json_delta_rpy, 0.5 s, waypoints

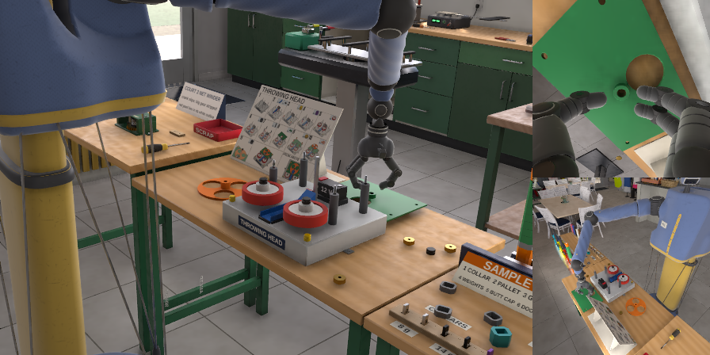R 833 -250 814, 0 0 -100, -83 56 0, 43, tips 0 -33 159, 15 32 160, -15 32 161. Base. Camera -515 -1518 1548, 55 75 -36, 81 -58 3

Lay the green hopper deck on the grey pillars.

{"arm": {"position": {"x": -0.4, "y": -0.1, "z": -27.4}, "rotation": {"roll": 0.0, "pitch": -0.1, "yaw": 0.0}, "grip": 0.24, "thumb": {"thumb_x": 0.0, "thumb_y": 3.1, "thumb_z": -0.8}, "index": {"index_x": 0.0, "index_y": -4.1, "index_z": -0.4}, "middle": {"middle_x": 0.0, "middle_y": -3.8, "middle_z": -0.8}}, "base": {"forward": 0.0, "left": -0.1, "turn_left": 0.0}}
